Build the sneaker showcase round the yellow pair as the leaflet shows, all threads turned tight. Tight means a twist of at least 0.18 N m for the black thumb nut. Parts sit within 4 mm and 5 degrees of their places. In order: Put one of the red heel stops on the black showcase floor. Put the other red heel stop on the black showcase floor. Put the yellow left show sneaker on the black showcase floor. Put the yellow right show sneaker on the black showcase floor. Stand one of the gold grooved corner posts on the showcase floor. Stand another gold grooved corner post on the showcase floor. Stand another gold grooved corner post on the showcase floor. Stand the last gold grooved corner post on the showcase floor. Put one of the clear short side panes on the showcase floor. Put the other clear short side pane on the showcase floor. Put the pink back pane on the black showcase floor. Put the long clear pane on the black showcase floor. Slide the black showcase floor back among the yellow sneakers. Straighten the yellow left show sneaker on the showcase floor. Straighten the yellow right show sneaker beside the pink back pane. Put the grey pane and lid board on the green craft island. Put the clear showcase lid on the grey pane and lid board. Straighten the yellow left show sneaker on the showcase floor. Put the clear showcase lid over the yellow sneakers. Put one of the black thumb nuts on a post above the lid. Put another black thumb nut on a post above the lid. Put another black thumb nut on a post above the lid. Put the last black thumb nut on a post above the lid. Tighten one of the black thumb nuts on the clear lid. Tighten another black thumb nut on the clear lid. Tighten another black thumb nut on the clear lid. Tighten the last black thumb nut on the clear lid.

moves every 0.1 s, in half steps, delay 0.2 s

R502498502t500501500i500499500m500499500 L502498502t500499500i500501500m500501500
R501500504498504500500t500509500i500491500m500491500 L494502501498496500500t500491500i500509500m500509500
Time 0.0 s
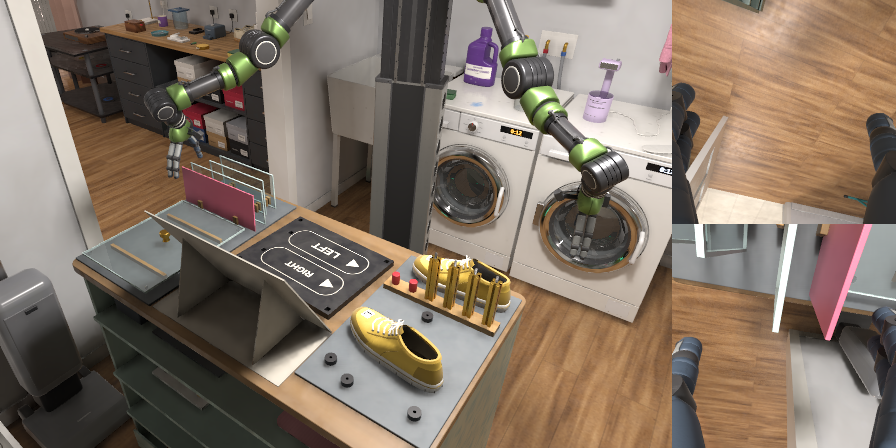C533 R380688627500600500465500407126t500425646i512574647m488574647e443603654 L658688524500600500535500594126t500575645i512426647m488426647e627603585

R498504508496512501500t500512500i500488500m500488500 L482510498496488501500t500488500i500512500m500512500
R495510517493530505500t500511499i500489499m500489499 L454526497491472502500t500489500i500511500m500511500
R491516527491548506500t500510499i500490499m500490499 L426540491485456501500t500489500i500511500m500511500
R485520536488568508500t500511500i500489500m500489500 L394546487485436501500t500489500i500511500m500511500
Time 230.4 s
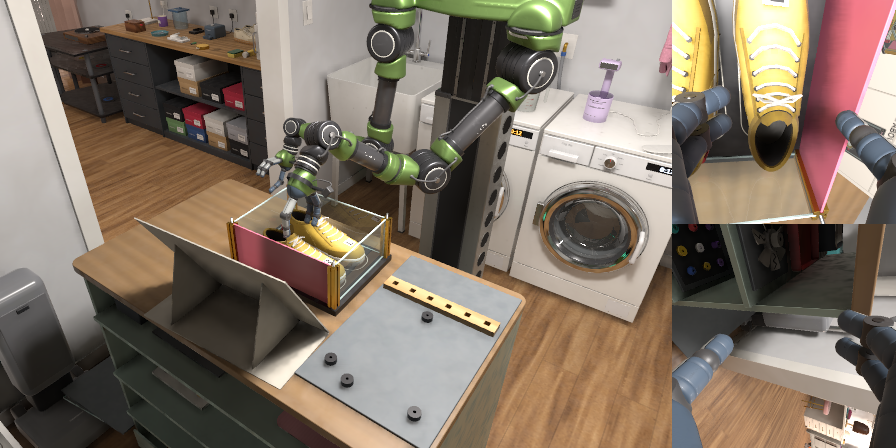C533 R436733681442545432469411467081t500451646i512548647m488548647e538693671 L478680525491599487444484419082t500550646i512452647m488451647e566665572

L628474481504474499500
L647490478504468499500
L655498478505466497500
L657504480505466497500
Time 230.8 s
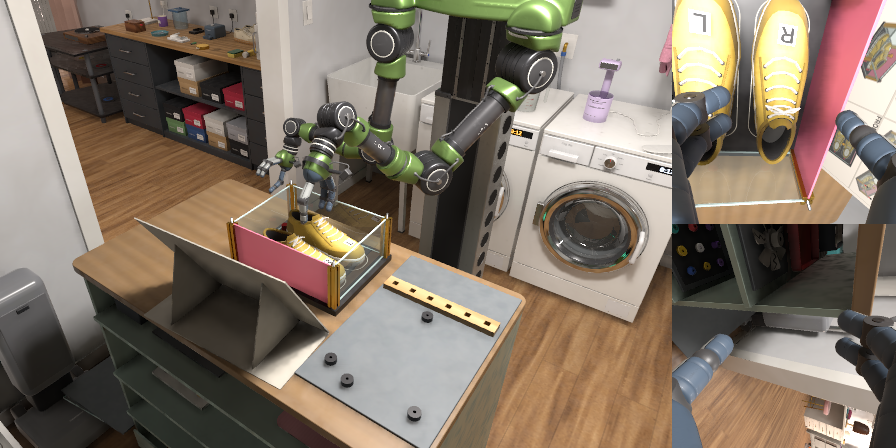C533 R436733681442545432469411467081t500451646i512548647m488548647e538693671 L489668523492599487450485415082t500550646i512452647m488451647e568667571

L657510480505466497500
L656518482505464497500
L656526484502464498500
L653534488502462498500
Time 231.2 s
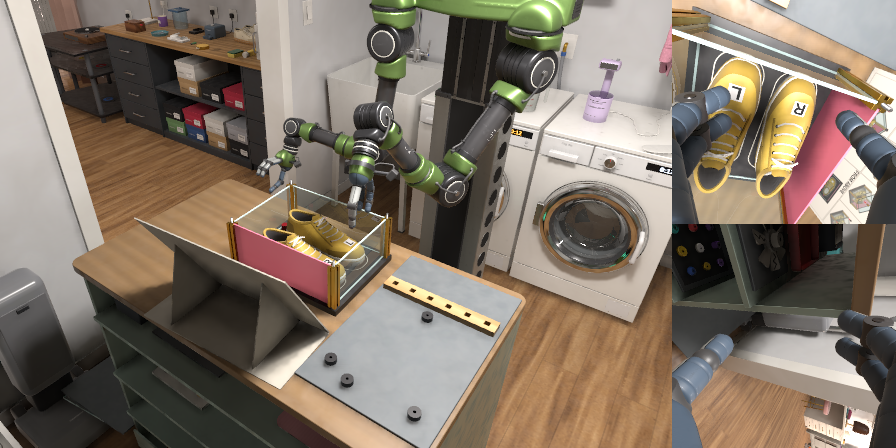C533 R436733681442545432469411467081t500451646i512548647m488548647e538693671 L519667519495599489471488405082t500550646i512452647m488451647e580676570

L653542490502462498500
L650548493500462498500
L650550495500460498500
L649550497500458498500
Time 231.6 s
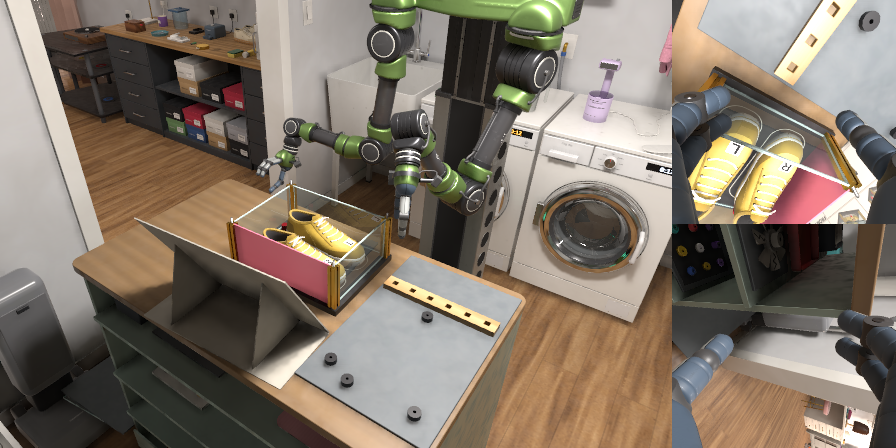C533 R436733681442545432470411467081t500451646i512548647m488548647e538693671 L546673516497599490493489401082t500550646i512452647m488451647e595684572

L649550499502456498500
L649550501502456498500
L648548505504454499500
L649546507504454499500
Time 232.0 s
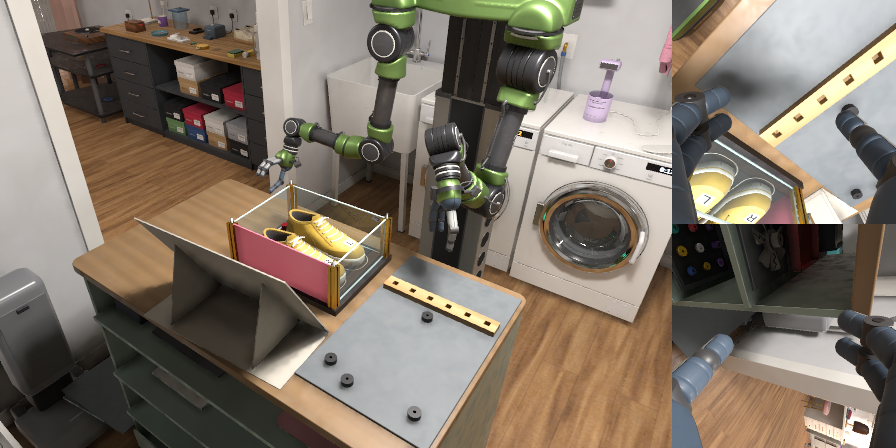C533 R436733681442545432470411467081t500451646i512548647m488548647e538693671 L572682515500599490518490402082t500550646i512452647m488451647e612690579

L649546509506452499500
L649546511507452497500
L648544513506452499500
L648542515504452499500
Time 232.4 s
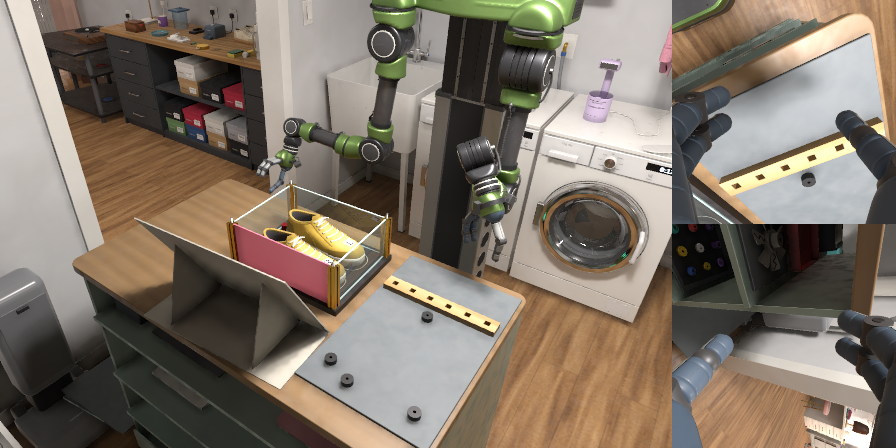C533 R436733681442545432470411467081t500451646i512548647m488548647e538693671 L598690516502600493544493411082t500550646i512452647m488451647e625693589

L649542520504452499500
L649540522504452501500
L650538526502452500500
L649538528502454500500
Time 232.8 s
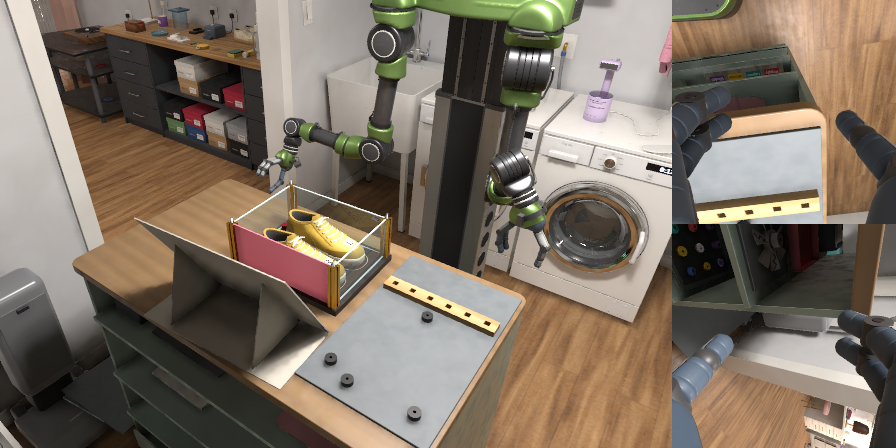C533 R436733681442545432470411467081t500451646i512548647m488548647e538693671 L624698519503600498569496427082t500550646i512452647m488451647e630693599

L649538530502454500500
L649536530500456500500
L649536532500456500500
L648536534500456500500
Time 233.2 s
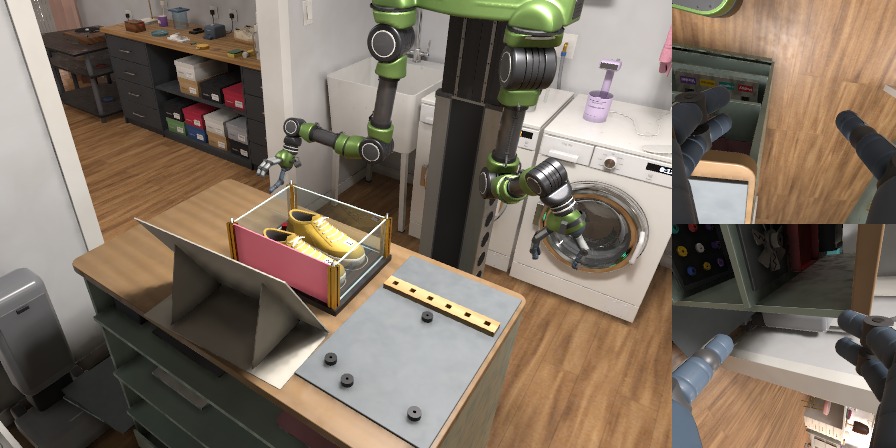C533 R436733681442545432470411467081t500451646i512548647m488548647e538693671 L651705523502600500587499450082t500550646i512452647m488451647e628693606

L642534532500458500500
L629532530500464500500
L605526525500470500500
L576518517500478498500
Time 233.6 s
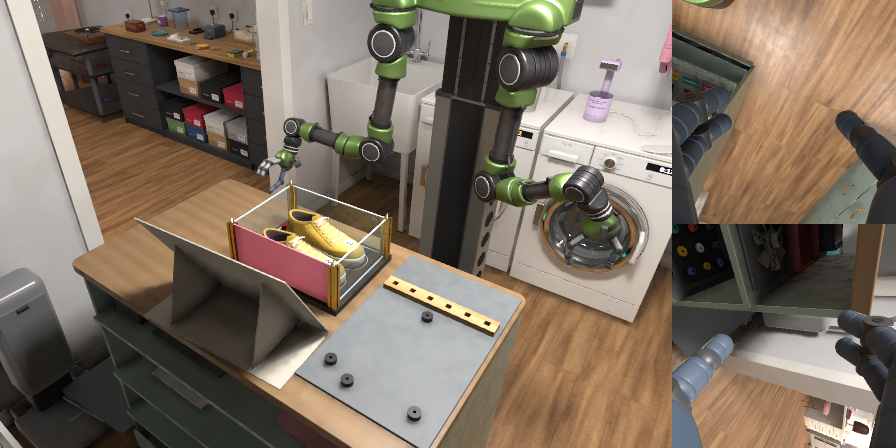C533 R436733681442545432470411467081t500451646i512548647m488548647e538693671 L676711529500600500597500475082t500550646i512452647m488451647e626693603

L545510509498488498500
L522504504
hold
hold
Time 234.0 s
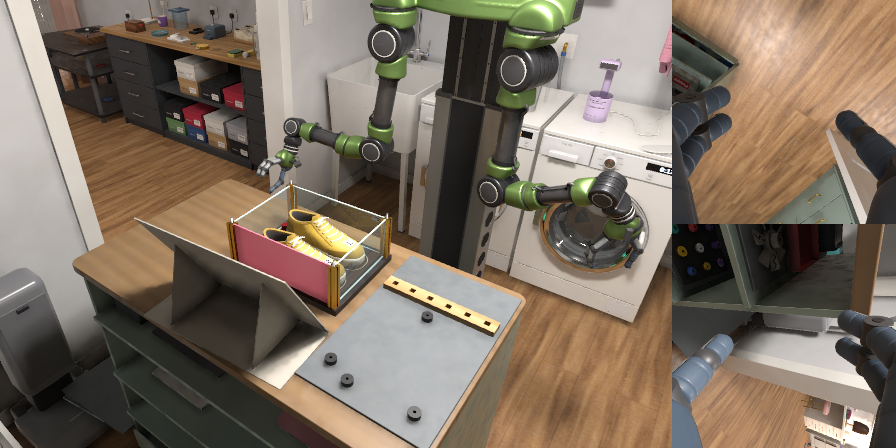C533 R436733681442545432470411467081t500451646i512548647m488548647e538693671 L691715533500600500599500490082t500550646i512452647m488451647e627693598

hold
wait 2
L500502498
hold
hold
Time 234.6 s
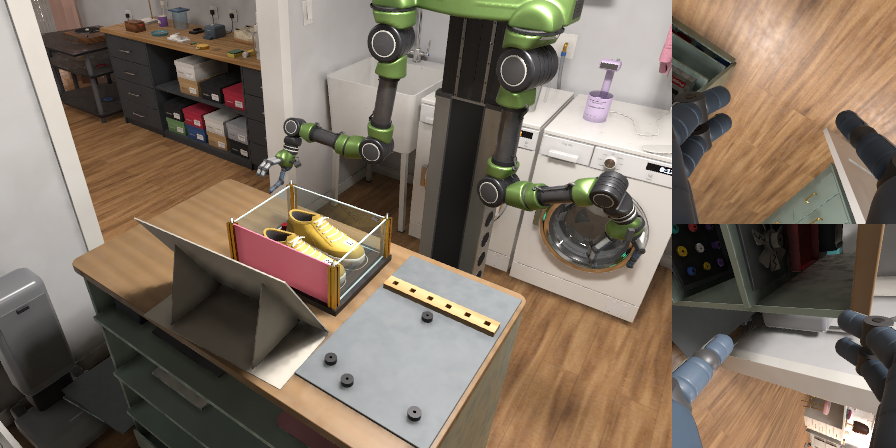C533 R436733681442545432470411467081t500451646i512548647m488548647e538693671 L692715533500600500600500490082t500550646i512452647m488451647e627693598

hold
hold
B501495500
B502486501
B503476503
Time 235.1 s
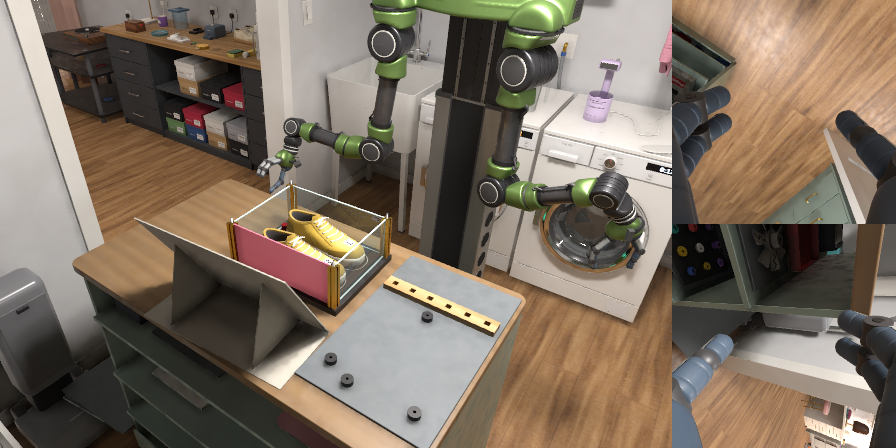C533 R436733681442545432470411467081t500451646i512548647m488548647e538693671 L692715532500600500600500490082t500550646i512452647m488451647e627693598

B504467504
B506458505
B507450505
B508445506
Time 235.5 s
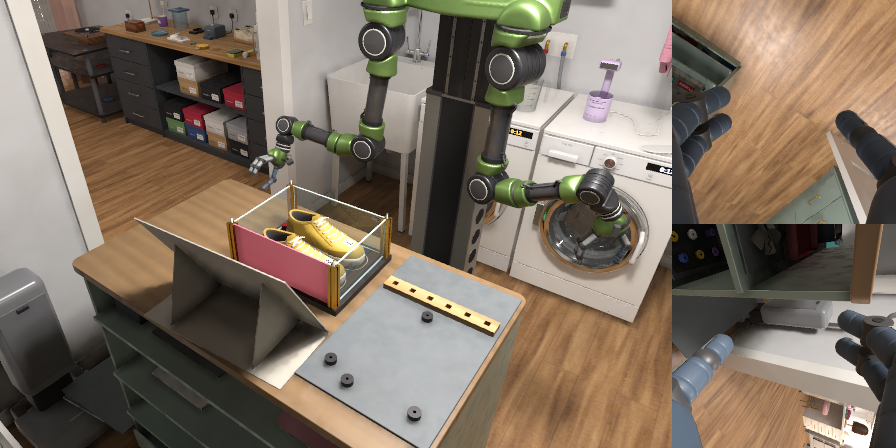C533 R426733686443545431470411466081t500451646i512548647m488548647e529693676 L683715539500600500600500491082t500550646i512452647m488451647e620693603

B509440507
B510436507
B510433507
B509433508
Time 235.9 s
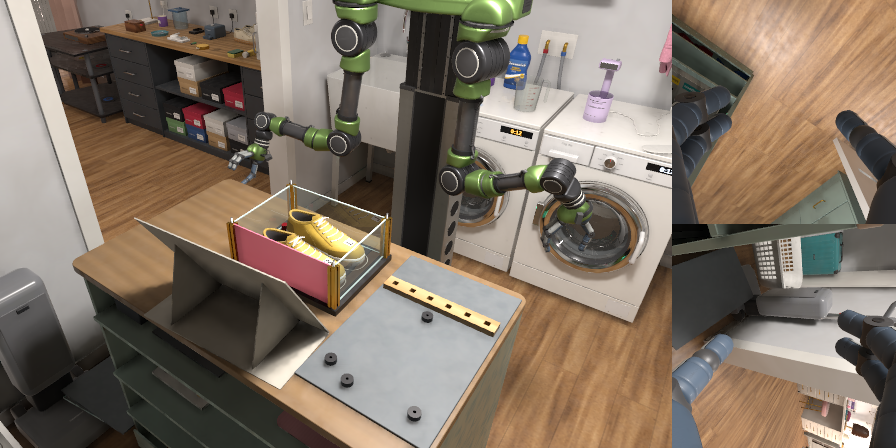C533 R404733695444545430471411466081t500451646i512548647m488548647e509693687 L664715554500600500600500493082t500550646i512452647m488451647e600693616

B509433508
B509435507
B509439507
B508444506
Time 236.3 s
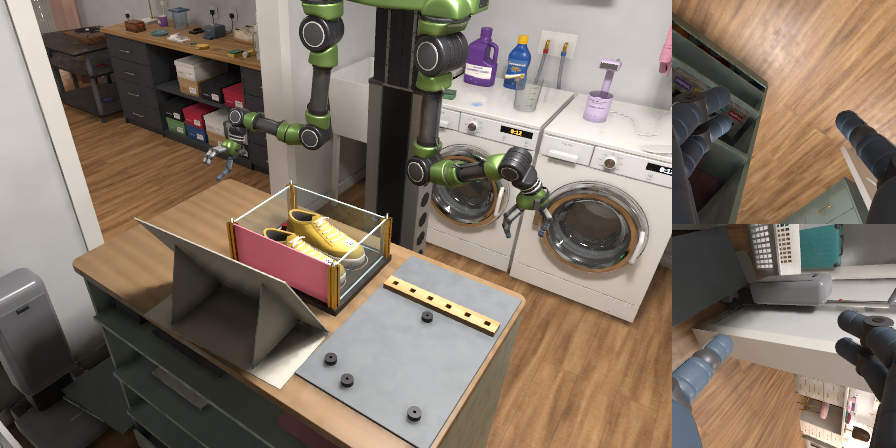C533 R377733707446545429471411465081t500451646i512548647m488548647e483693700 L640715572500600500600500495082t500550646i512452647m488451647e576693632

B507450505
B506458505
B505466504
B504475503
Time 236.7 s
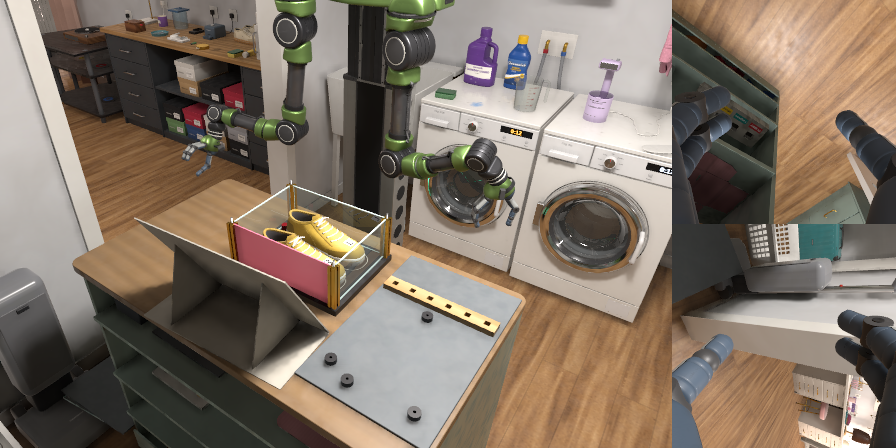C533 R355734716447545428472411465081t500451646i512548647m488548647e460693712 L621715585500600500600500497082t500550646i512452647m488451647e555693645

B502484502
hold
hold
hold
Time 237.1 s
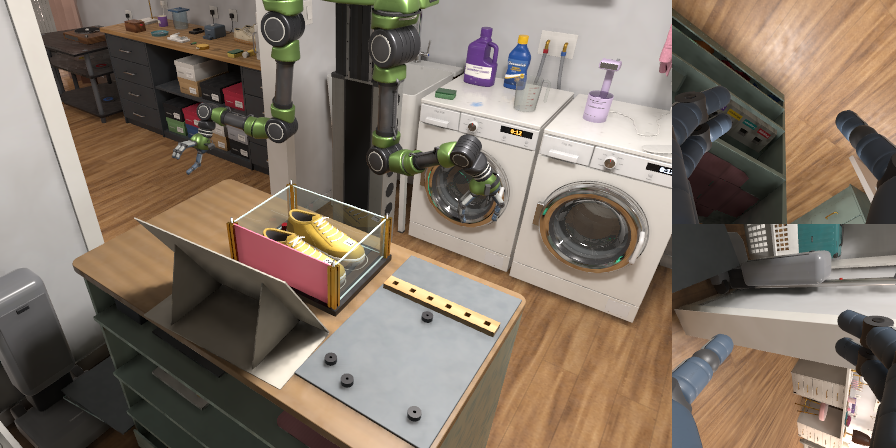C533 R346734719448545427472411464081t500451646i512548647m488548647e450693716 L613715591500600500600500498082t500550646i512452647m488451647e545693650

R502500500 L502502500 B500499500
R498508502e498508502 L498506502e500508502
R497518504e500518500 L497514504e500518500
R500528502e500528500 L500526502e500528500
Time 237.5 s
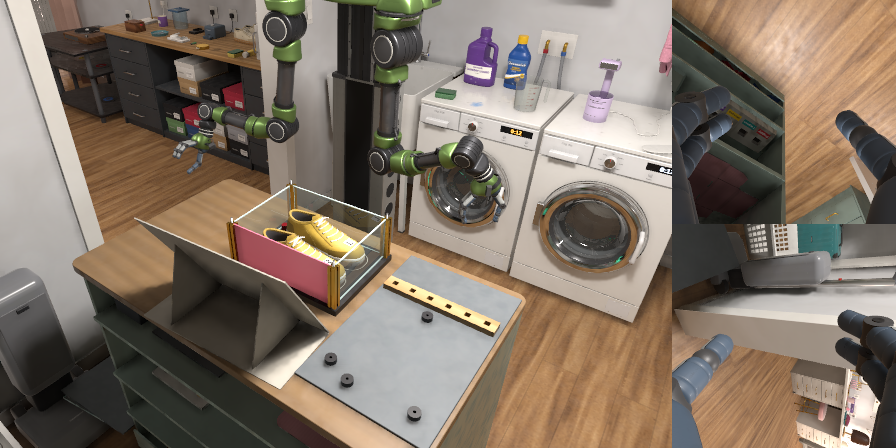C533 R347733718448545428472411464081t500451646i512548647m488548647e449693716 L614716590500600500600500498082t500550646i512452647m488451647e545693651

R502534500e500538500 L502538500e500538500
R502544498e500546500 L502548498e500546500
R502554500e500550500 L502556500e498550502
R500560500e500550500 L500560500e497550504
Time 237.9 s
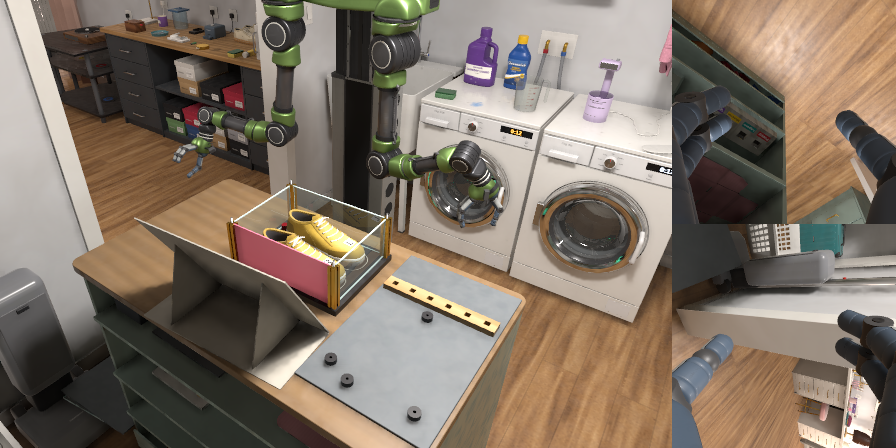C533 R347739719448545428472411464081t500451646i512548647m488548647e449697717 L614721591500600500600500498082t500550646i512452647m488451647e544698651

R500558502e500550500 L500558502e497550504
R500554500e500550500 L500552500e500550502
R502550500e500550500 L502550500e500550500
R502548500e500550500 L502550500e500550500
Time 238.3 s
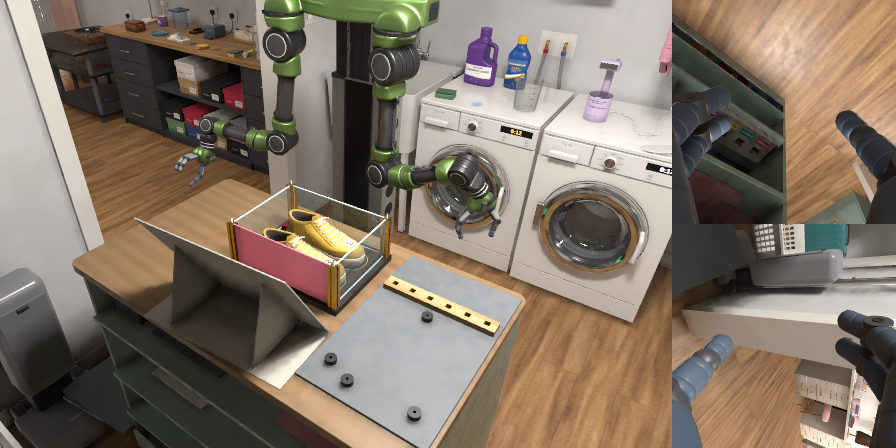C533 R347749719448545428472411465081t500451646i512548647m488548647e449706717 L613731591500600500600500498082t500550646i512452647m488451647e544707651

R502550500e500550500 L502552500e500550500
R500548500e500550500 L500548500e500550500
R500546500e500550500 L500546500e500550500
R500548500e500550500 L500548500e500550500
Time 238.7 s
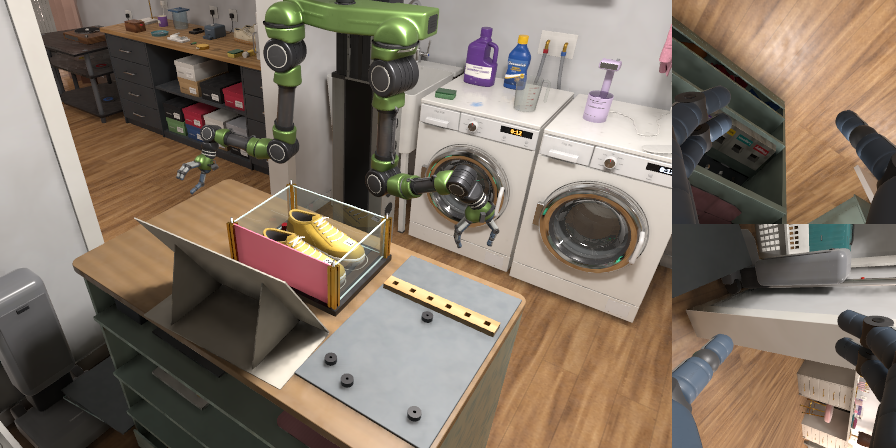C533 R347758719448545428472411464081t500451646i512548647m488548647e449715717 L614740590500600500600500498082t500550646i512452647m488451647e544716651

R502548500e500550500 L502548500e500550500
R502548502e500550500 L502548502e500550500
R502548502e500550500 L502550502e500550500
R500548500e500550500 L500550500e500550500
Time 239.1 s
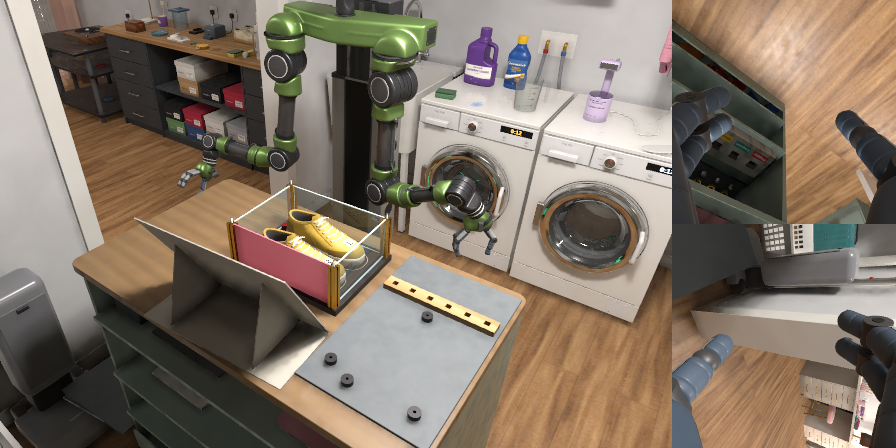C533 R347767719448545428472411464081t500451646i512548647m488548647e449724717 L614749590500600500600500498082t500550646i512452647m488451647e544724651

R500550500e500550500 L500552500e500550500
R500548500e500550500 L500548500e500550500
R500550500e500550500 L502550500e500550500
R500550500e500550500 L502550500e500550500
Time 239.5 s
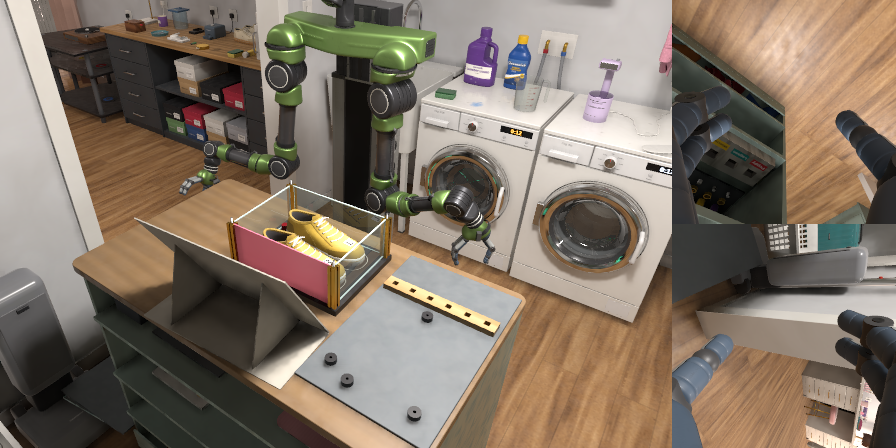C533 R347776719448545428472411465081t500451646i512548647m488548647e449733717 L614758590500600500600500498082t500550646i512452647m488451647e544733651

R500550500e500550500 L502550500e500550500
R502548500e500550500 L500550500e500550500
R502546500e500550500 L500548500e500550500
R502548502e500550500 L500548500e500550500
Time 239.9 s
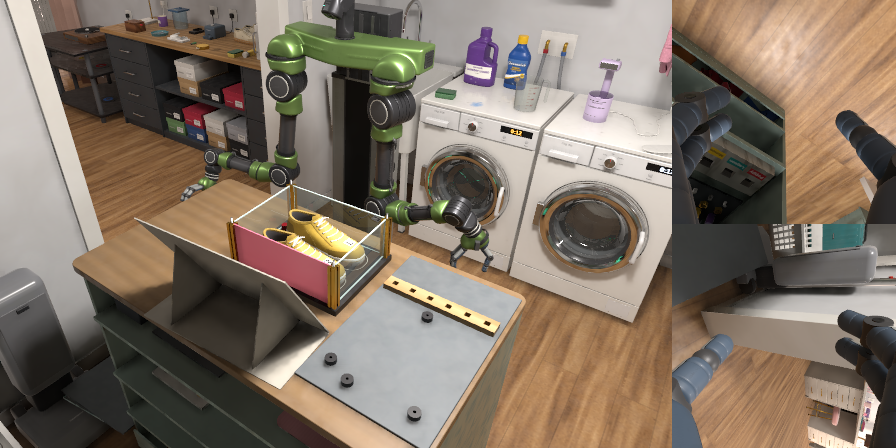C533 R347785719448545428472411464081t500451646i512548647m488548647e449742717 L614767590500600500600500498082t500550646i512452647m488451647e544742651

R500548502e500550500 L502548502e500550500
R500548500e500550500 L502548502e500550500
R500548500e500550500 L500548500e500550500
R500548500e500550500 L500548500e500550500
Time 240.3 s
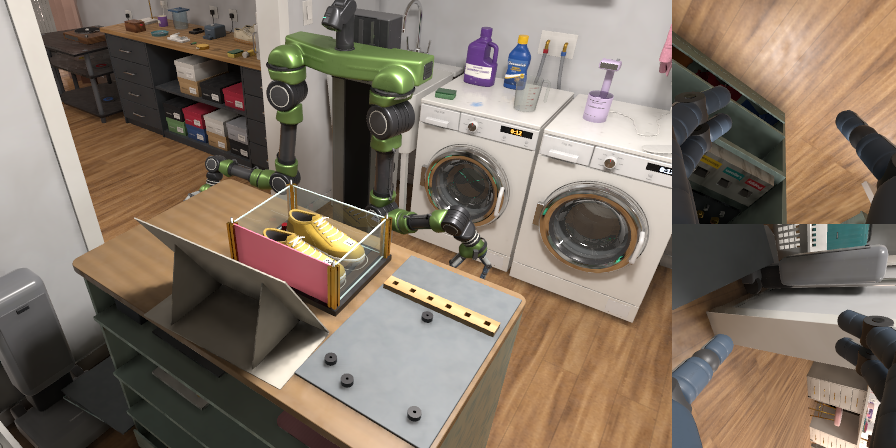C533 R347794719448545428472411464081t500451646i512548647m488548647e449751717 L614776591500600500600500498082t500550646i512452647m488451647e544751651

R500542500e500550500 L500542500e502550498
R500534500e500548500 L502534500e503548496
R502524500e500534500 L502524500e503536496
R502514500e500520500 L502516500e500520498
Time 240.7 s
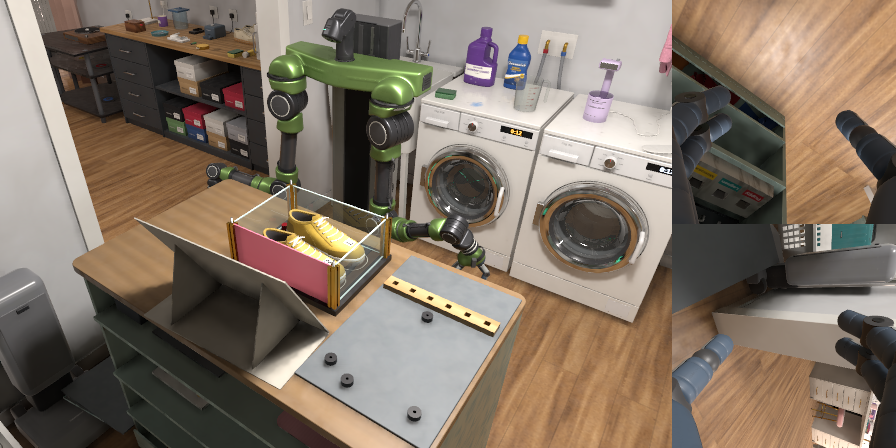C533 R347802719448545428472411465081t500451646i512548647m488548647e449760717 L614784591500600500600500498082t500550646i512452647m488451647e544760651

hold
hold
hold
hold
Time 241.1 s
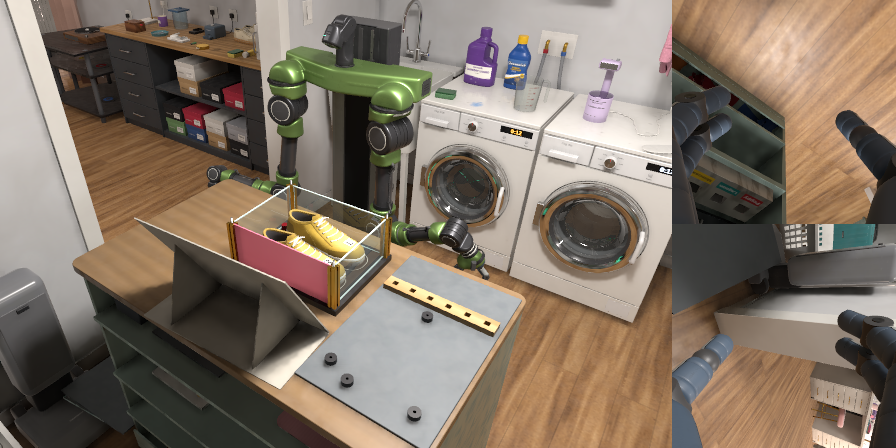C533 R347804719448545428472411464081t500451646i512548647m488548647e449765717 L614786591500600500600500498082t500550646i512452647m488451647e544765651

R500506500 L500506500
R500512500e500512500 L500514500e500512502
R500522500e500524500 L500524500e500524500
R500532502e500536500 L500532500e500536500
R500542502e500544500 L500540500e500544500
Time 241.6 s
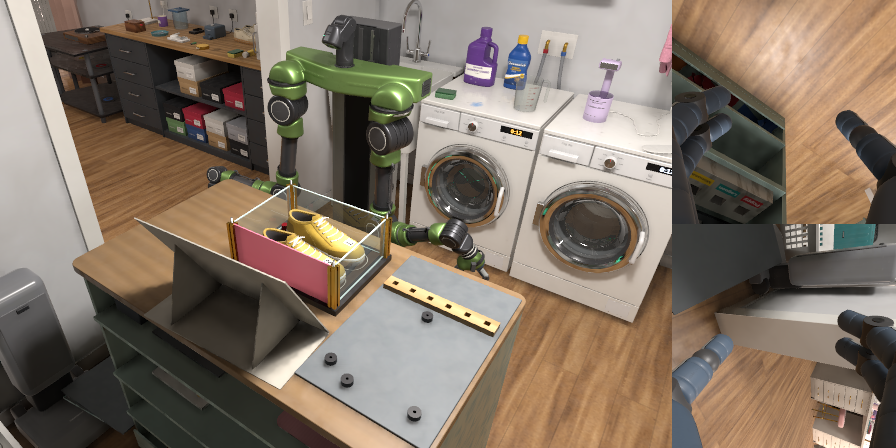C533 R347806719448545428472411465081t500451646i512548647m488548647e449765717 L614788590500600500600500498082t500550646i512452647m488451647e544765651

R500552500e500548500 L500550500e500548502
R500560500e500550500 L502560500e497550504
R502558500e500550500 L502560500e497550504
R502556500e500550500 L500558502e497550504
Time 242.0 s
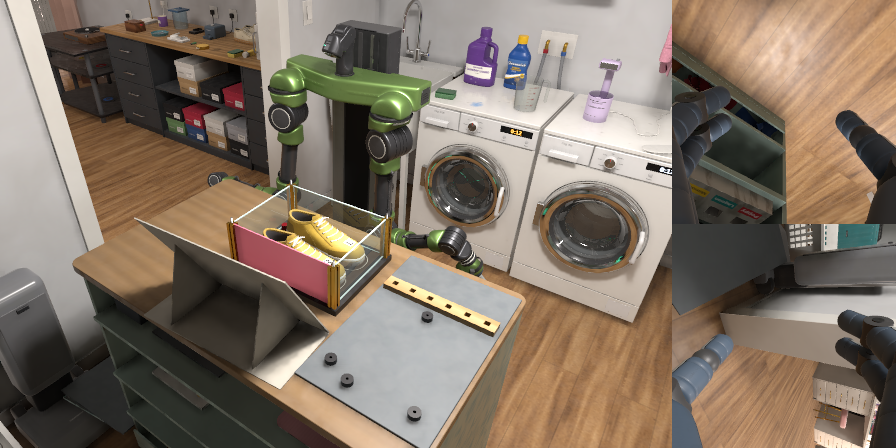C533 R347814719448545428472411464081t500451646i512548647m488548647e449772717 L614796590500600500600500498082t500550646i512452647m488451647e544772651

R502552500e500550500 L500552502e498550502
R500550500e500550500 L500550500e500550502
R500546500e500550500 L502548500e500550498
R500548500e500550500 L500548500e500550500
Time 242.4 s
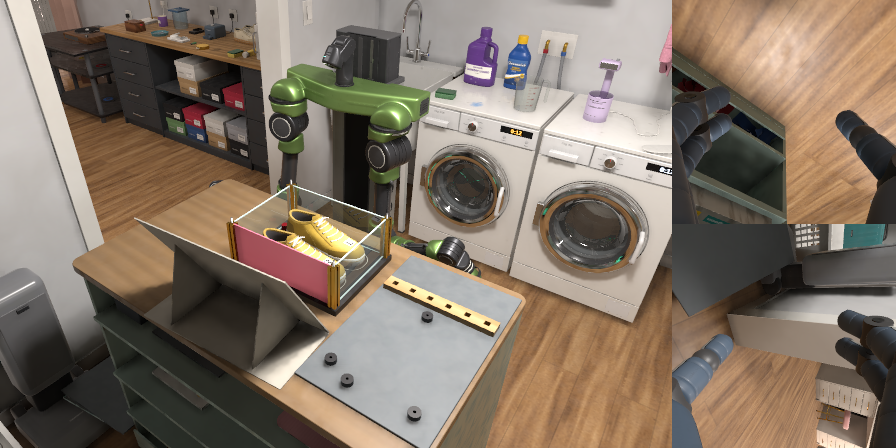C533 R347824719448545428472411465081t500451646i512548647m488548647e449781717 L614806591500600500600500498082t500550646i512452647m488451647e544781651

R500548500e500550500 L500548500e500550500
R500550500e500550500 L500550500e500550500
R500548500e500550500 L502550500e500550500
R500548500e500550500 L502548500e500550500
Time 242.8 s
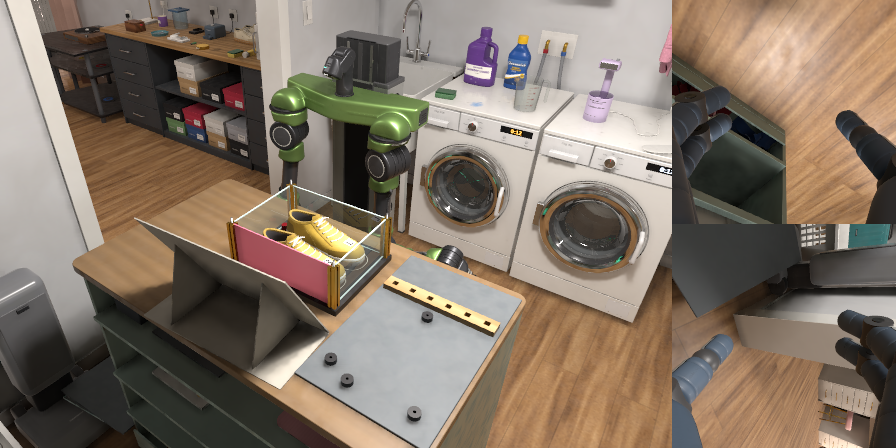C533 R347832719448545428472411464081t500451646i512548647m488548647e449790717 L614814591500600500600500498082t500550646i512452647m488451647e544790651

R500550500e500550500 L500550500e500550500
R502550502e500550500 L500550500e500550500
R502548502e500550500 L500548500e500550500
R500548500e500550500 L500550500e500550500
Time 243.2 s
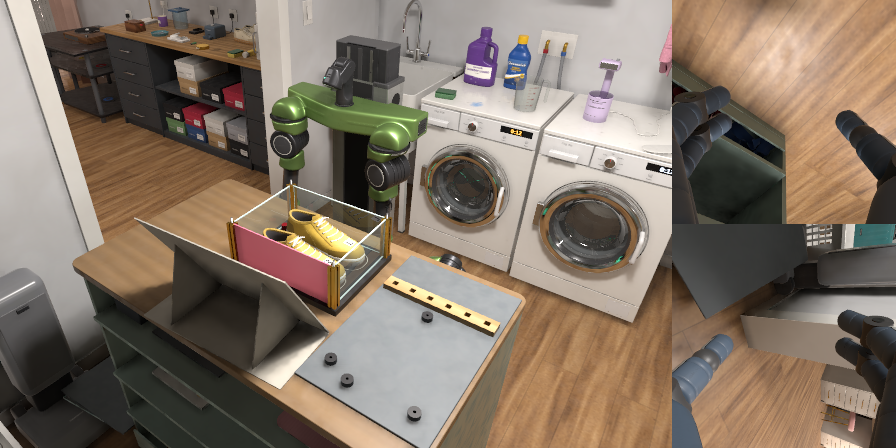C533 R347842719448545428472411464081t500451646i512548647m488548647e449799717 L614824590500600500600500498082t500550646i512452647m488451647e544799651

R500548500e500550500 L500548500e500550500
R500550500e500550500 L500550500e500550500
R500550500e500550500 L502550500e500550500
R500550500e500550500 L502552500e500550500
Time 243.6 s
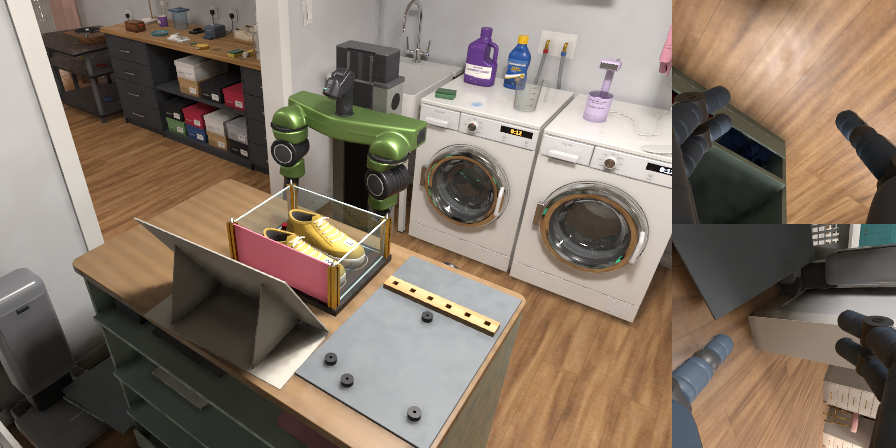C533 R347851719448545428472411464081t500451646i512548647m488548647e449808717 L614833590500600500600500498082t500550646i512452647m488451647e544808651

R500548500e500550500 L500550500e500550500
R500548500e500550500 L500548502e500550500
R500548500e500550500 L500548502e500550500
R502548500e500550500 L500548500e500550500
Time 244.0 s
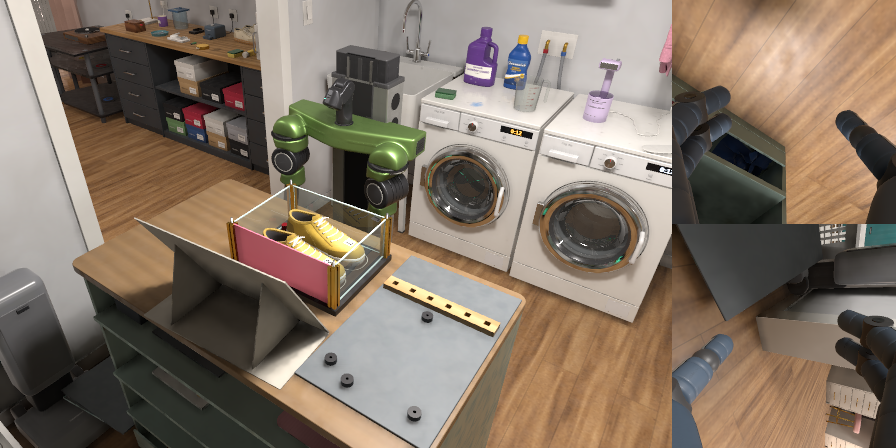C533 R347860719448545428472411464081t500451646i512548647m488548647e449817717 L614842590500600500600500498082t500550646i512452647m488451647e544817651

R502548500e500550500 L500550500e500550500
R502548500e500550500 L500550500e500550500
R500548500e500550500 L500548500e500550500
R500542500e500550500 L500544500e502550498
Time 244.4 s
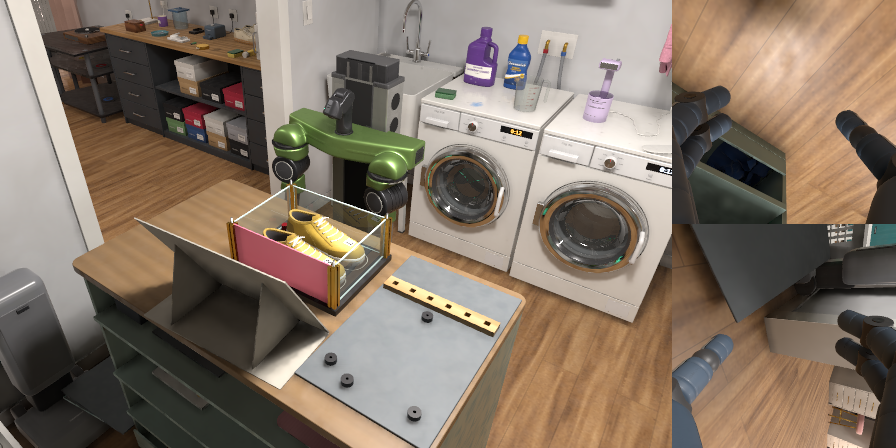C533 R347868719448545428472411464081t500451646i512548647m488548647e449826717 L614850591500600500600500498082t500550646i512452647m488451647e544826651

R500534500e500548500 L502536500e503548496
R500524500e500536500 L502526500e503536496
R500516500e500520500 L502514500e502520498
L500506500
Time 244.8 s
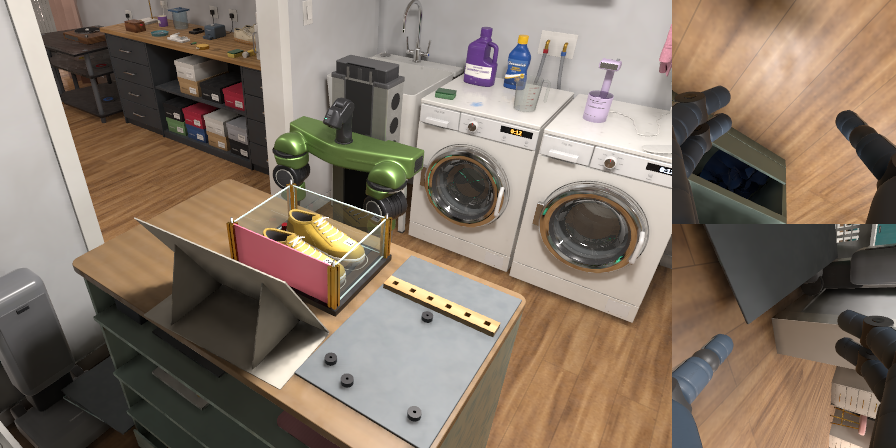C533 R347876719448545428472411464081t500451646i512548647m488548647e449835717 L614858591500600500600500498082t500550646i512452647m488451647e544835651

hold
hold
hold
R502510492498498502500t500495500i500504500m500505500
R502522478497498504500
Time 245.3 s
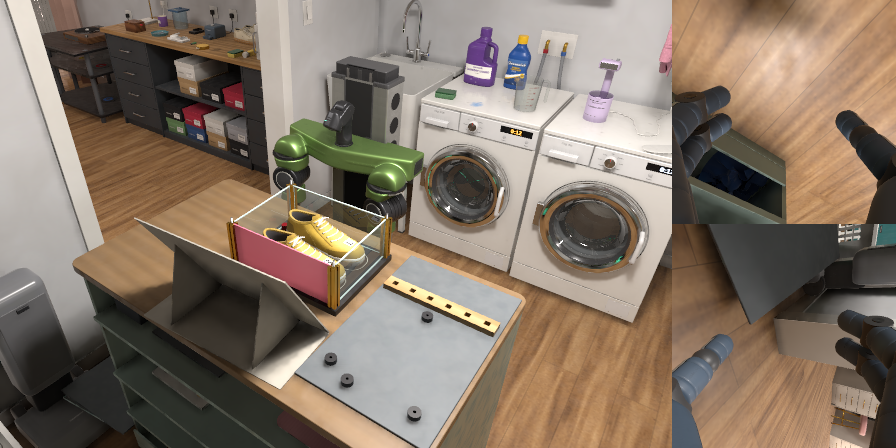C533 R347877719448545428472411464081t500451646i512548647m488548647e449837717 L614859591500600500600500498082t500550646i512452647m488451647e544837651

R503546454493494507500i500504500
R505568434490492508500
R508588418486490509500
R510596408484488511500
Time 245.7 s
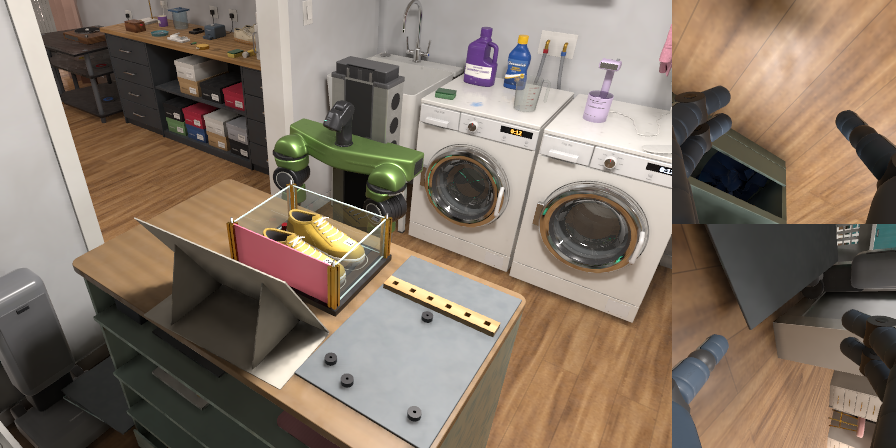C533 R347881715448543426475410466089t500446646i512552647m488552647e450837716 L614859591500600500600500498082t500550646i512452647m488451647e544837651

R509600404483488513500
R507600405485490511500
R502596419488492510500
R499588434491494506500
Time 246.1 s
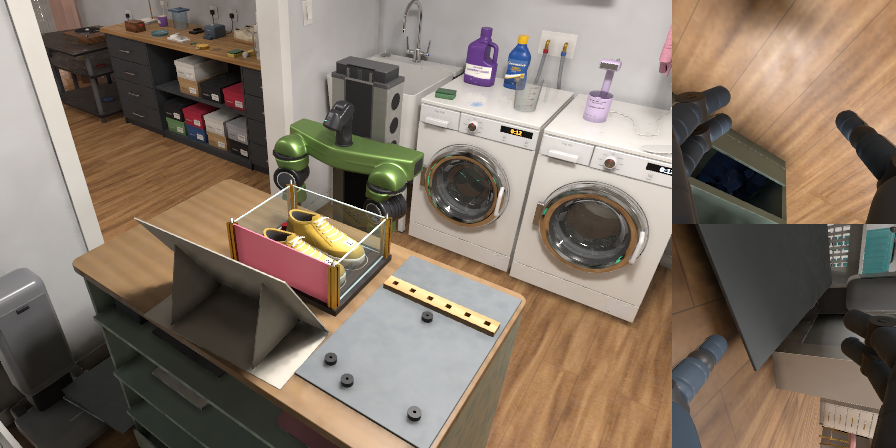C533 R348897699452532419483405473090t500446646i512553647m488553647e451837715 L614859591500600500600500498082t500550646i512452647m488451647e544837651

R493570454
R494550470
R495528487
hold
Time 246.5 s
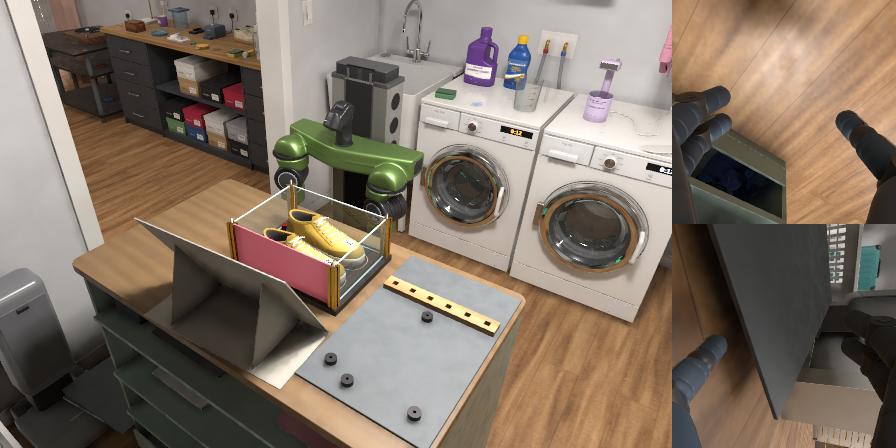C533 R348912686454524415489403479090t500446646i512553647m488553647e444836716 L614859591500600500600500498082t500550646i512452647m488451647e544837651

R500502500
hold
hold
hold
hold
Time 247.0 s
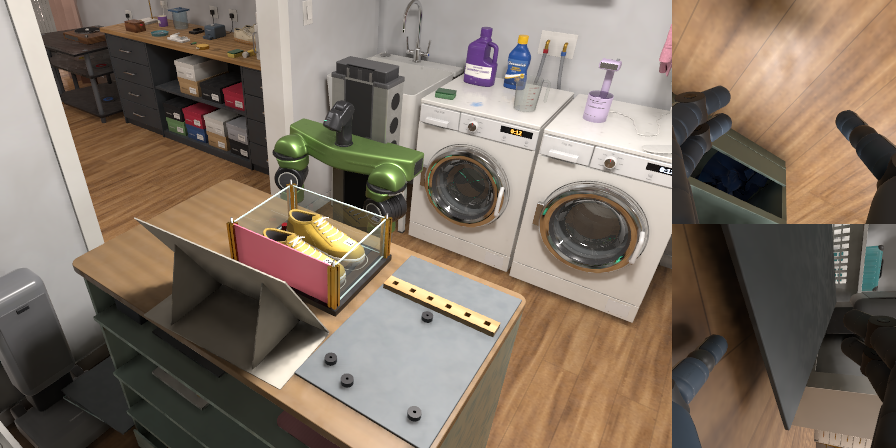C533 R348916685454524415488403479090t500446646i512553647m488553647e441836716 L614859591500600500600500498082t500550646i512452647m488451647e544837651

R498500500
hold
hold
R500500500
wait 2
R494502489
R488506477
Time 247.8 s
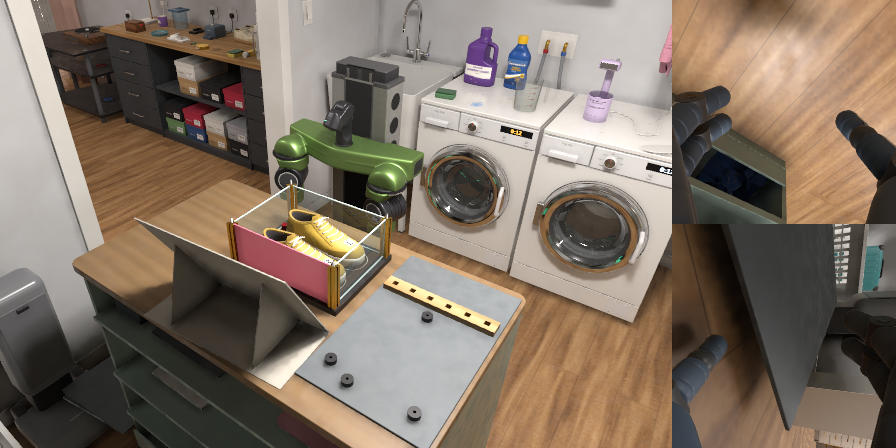C533 R347916684454524415488403479090t500446646i512553647m488553647e440836716 L614859591500600500600500498082t500550646i512452647m488451647e544837651

R481508464
R478508459
R478506457
R478502459
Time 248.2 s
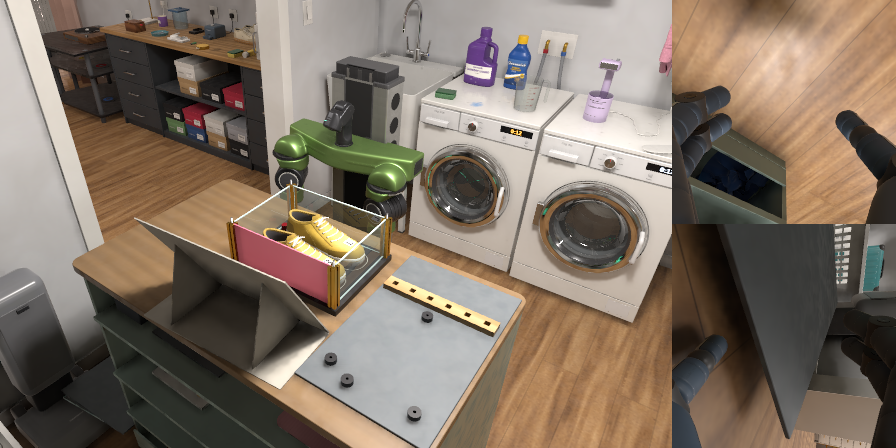C533 R345917681454524415488403479090t500446646i512553647m488553647e438835716 L614859591500600500600500498082t500550646i512452647m488451647e544837651

R478500459
R477498461
R481500464
R484500468
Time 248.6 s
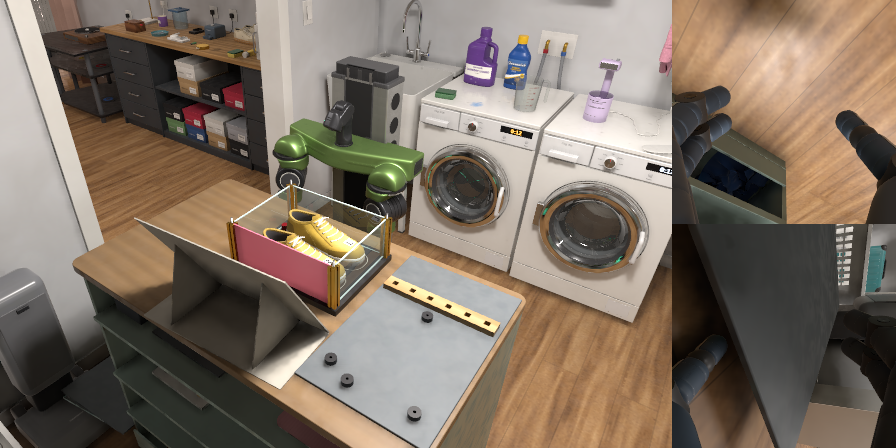C533 R342918674454524415488403479090t500446646i512553647m488553647e433834714 L614859591500600500600500498082t500550646i512452647m488451647e544837651

R490498480
hold
hold
hold
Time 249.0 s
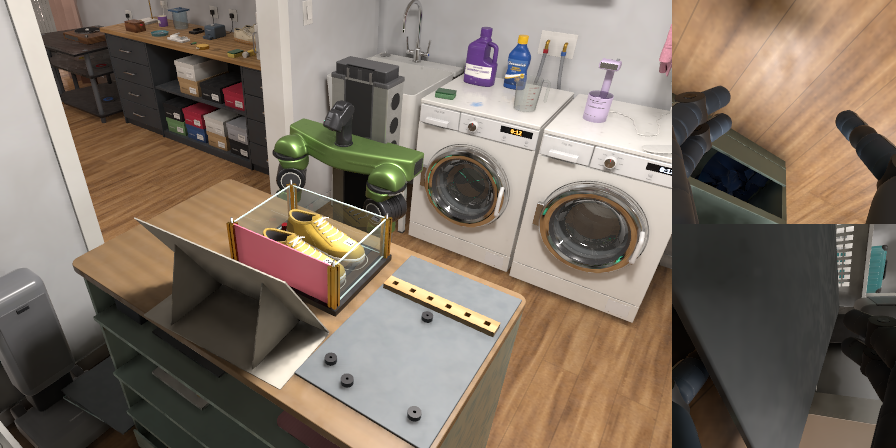C533 R338918668454524415488403479090t500446646i512553647m488553647e429833713 L614859591500600500600500498082t500550646i512452647m488451647e544837651

R500500502t500504500i500497500m500496500
R500500502498500502500i500496500m500495500
R502500502t500504500i500496500m500495500
R502496502496500501500t500504500i500496500m500495500
R502494502495500503500t500504500i500496500m500495500
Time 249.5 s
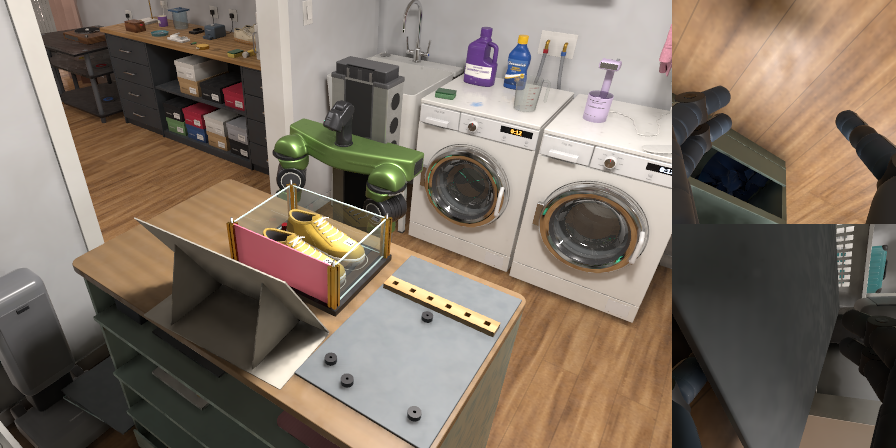C533 R338918668454524415489403479085t500449646i512551647m488550647e429833713 L614859591500600500600500498082t500550646i512452647m488451647e544837651

R501492504t500504500i500496500m500495500
R501492504495500503500t500505500i500495500m500495500
R502490502t500505500i500495500m500495500
R502490502495500503500t500505500i500495500m500495500
